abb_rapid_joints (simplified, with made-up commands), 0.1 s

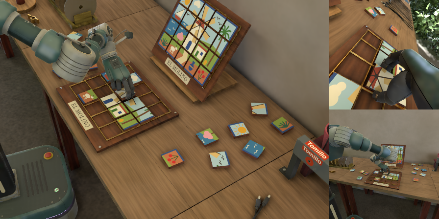R joints 57 38 -94 97 34 -108 146, 473 -221 857, 3 -14 -99, 17 -97 14, 53, tips 15 12 125, 24 79 125, 6 79 125, -10 43 56, -22 41 51. Torso joints 808. Base. Camera 203 -1277 1848, 27 65 -71, 93 -37 1
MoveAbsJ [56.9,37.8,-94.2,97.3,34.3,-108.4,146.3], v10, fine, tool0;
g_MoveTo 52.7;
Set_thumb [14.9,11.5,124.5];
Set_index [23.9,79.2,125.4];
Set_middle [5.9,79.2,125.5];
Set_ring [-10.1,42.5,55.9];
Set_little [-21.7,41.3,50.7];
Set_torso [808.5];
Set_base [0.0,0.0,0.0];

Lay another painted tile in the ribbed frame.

MoveAbsJ [56.9,37.8,-94.2,97.2,34.2,-108.2,146.2], v10, fine, tool0;
g_MoveTo 37.8;
Set_thumb [15.1,23.9,123.5];
Set_index [23.2,73.8,125.0];
Set_middle [6.4,72.1,123.4];
Set_ring [-10.5,42.1,56.2];
Set_little [-21.3,41.3,50.7];
